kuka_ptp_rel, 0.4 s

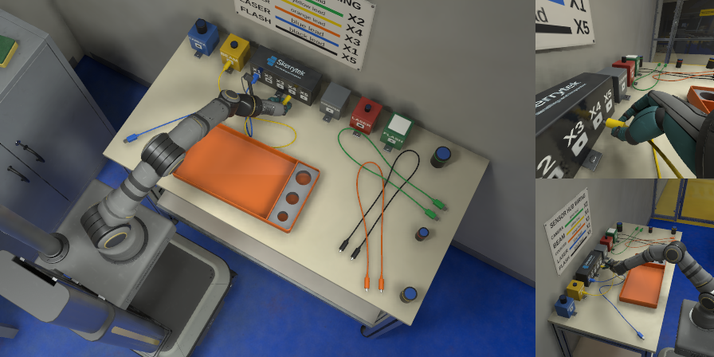R joints 25 50 21 82 79 -40 -10, 666 -197 46, 71 -2 -71, -2 -100 0, 3, tips 14 29 105, 13 51 105, 6 37 52. Torso joints 533. Base. Camera -44 -604 1619, 28 20 -94, 50 -87 -3

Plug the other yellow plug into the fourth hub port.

PTP_REL {A1 0.10, A2 0.10, A3 -1.32, A4 1.88, A5 -8.55, A6 2.64, A7 9.20}
GRIP(0.0)
